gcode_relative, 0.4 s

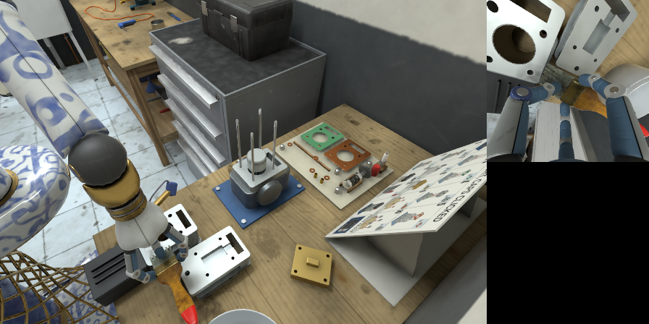R 353 -375 112, 2 -24 -97, 0 -97 24, 40, tips 0 -21 145, 30 10 149, -30 11 148. Base. Camera 384 -653 622, 35 58 -73, 83 -56 -4

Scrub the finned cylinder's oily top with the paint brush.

G91 G1 X-2.1 Y54.2 Z-2.6 A0.0 B0.0 C0.0 S16.0
M100 (thumb) 0.0 -7.2 1.1
